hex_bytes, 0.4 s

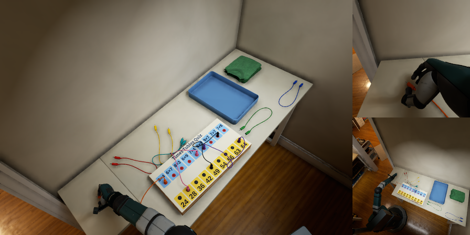R -445 1046 343, -60 78 -16, -26 -1 97, 15, tips 17 26 106, 17 68 108, 6 44 74. Base. Camera 1098, -6 79 61, 100 8 0

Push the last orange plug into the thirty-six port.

7B680F8697E483A83BD94800800800800800800800800800800800800
